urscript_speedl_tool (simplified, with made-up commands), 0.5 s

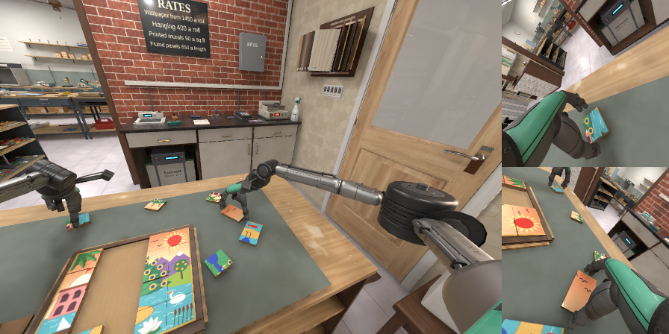R -40 435 473, -6 99 -11, -86 1 52, 93, tips 15 -7 125, 23 101 125, 6 101 125, -10 40 66, -21 39 60. L -554 423 408, -13 98 -13, 69 -1 -72, 72, tips 15 -3 124, 23 -90 126, 6 -91 125, -10 -40 66, -22 -39 59. Base. Camera 467, 2 47 88, 100 -5 0

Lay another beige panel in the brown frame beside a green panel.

right: speedl(in_tool([-0.001, 0.000, 0.008, 0.00, 0.00, 0.00]), a=5)
right: rq_move(25)
right: set_thumb([0.000, 0.010, -0.001])
right: set_index([0.000, -0.010, -0.001])
right: set_middle([0.000, -0.013, -0.001])
right: set_ring([0.000, 0.000, 0.000])
right: set_little([0.000, 0.000, 0.000])
left: speedl(in_tool([-0.003, 0.001, -0.011, 0.00, 0.00, 0.00]), a=5)
left: rq_move(63)
left: set_thumb([0.000, 0.000, 0.000])
left: set_index([0.000, 0.000, 0.000])
left: set_middle([0.000, 0.000, 0.000])
left: set_ring([0.000, 0.000, 0.000])
left: set_little([0.000, 0.000, 0.000])
set_base([0.000, 0.000, 0.000])
